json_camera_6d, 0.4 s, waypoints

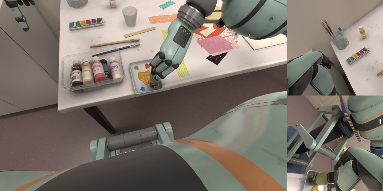R 42 -78 412, -45 32 83, -28 84 -47, 25, tips 15 19 124, 15 74 125, 6 45 71, -10 40 64. L -335 -238 401, -1 44 90, 24 87 -43, 96, tips 15 12 123, 21 -106 124, 4 -106 125, -13 -107 122. Camera 436, 0 -44 -90
{"right": {"position": [0.042, -0.078, 0.412], "rotation": [0.849, 0.442, 0.290, -0.277, 0.839, -0.469], "gripper": 0.025, "thumb": [0.015, 0.019, 0.124], "index": [0.015, 0.074, 0.125], "middle": [0.006, 0.045, 0.071], "ring": [-0.010, 0.040, 0.064]}, "left": {"position": [-0.335, -0.238, 0.401], "rotation": [0.970, -0.214, 0.113, 0.241, 0.871, -0.429], "gripper": 0.096, "thumb": [0.015, 0.012, 0.123], "index": [0.021, -0.106, 0.124], "middle": [0.004, -0.106, 0.125], "ring": [-0.013, -0.107, 0.122]}}

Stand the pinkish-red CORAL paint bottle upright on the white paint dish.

{"right": {"position": [0.038, -0.093, 0.387], "rotation": [0.838, 0.505, 0.207, -0.354, 0.792, -0.497], "gripper": 0.025, "thumb": [0.015, 0.019, 0.124], "index": [0.015, 0.075, 0.125], "middle": [0.006, 0.044, 0.074], "ring": [-0.010, 0.040, 0.065]}, "left": {"position": [-0.335, -0.238, 0.401], "rotation": [0.970, -0.213, 0.113, 0.241, 0.871, -0.428], "gripper": 0.096, "thumb": [0.015, 0.012, 0.123], "index": [0.021, -0.106, 0.124], "middle": [0.004, -0.106, 0.125], "ring": [-0.013, -0.107, 0.122]}}
